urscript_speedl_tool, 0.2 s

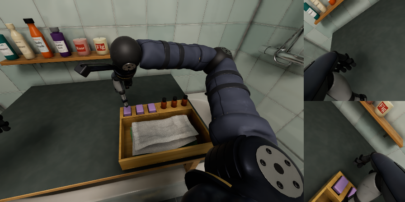R -120 282 366, 0 100 2, -44 -2 90, 89, tips 15 -5 125, 24 99 126, 7 99 126, -10 40 66, -21 39 59. L -411 272 163, 0 100 -1, 43 -1 -90, 70, tips 15 -4 125, 21 -89 125, 3 -89 125, -13 -90 122, -27 -91 108. Base. Head -39 40. Camera 464, 0 64 76, 100 0 0

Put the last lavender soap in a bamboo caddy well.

speedl(in_tool([0.030, -0.031, -0.080, 0.04, 0.09, -0.35]), a=5) # right
rq_move(2) # right
set_thumb([0.000, -0.017, 0.000]) # right
set_index([0.000, 0.012, 0.000]) # right
set_middle([0.000, 0.016, 0.000]) # right
set_ring([0.000, 0.000, 0.000]) # right
set_little([0.000, 0.000, 0.000]) # right
speedl(in_tool([0.000, 0.000, 0.000, 0.00, 0.00, 0.00]), a=5) # left
rq_move(39) # left
set_thumb([0.000, 0.024, 0.000]) # left
set_index([0.000, -0.021, 0.001]) # left
set_middle([0.005, -0.023, 0.000]) # left
set_ring([0.000, -0.021, -0.002]) # left
set_little([0.001, -0.014, -0.008]) # left
set_base([0.000, 0.000, 0.00])
set_head([0.00, 0.00])
